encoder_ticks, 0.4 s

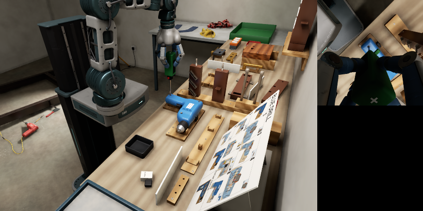R joints 36 -117 -1 104 4 75 68, 257 224 243, 3 4 -100, 99 15 3, 34, tips 0 -25 156, 28 0 157, 0 29 157, -25 0 157. Torso joints 574. Base. Camera 803 -537 624, -53 65 -55, 79 62 -3
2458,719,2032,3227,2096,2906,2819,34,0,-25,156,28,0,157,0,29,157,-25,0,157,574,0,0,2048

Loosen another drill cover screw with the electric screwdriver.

2426,732,2020,3183,2154,2968,2779,19,0,14,128,-27,0,108,2,-26,109,26,0,109,575,0,0,2048
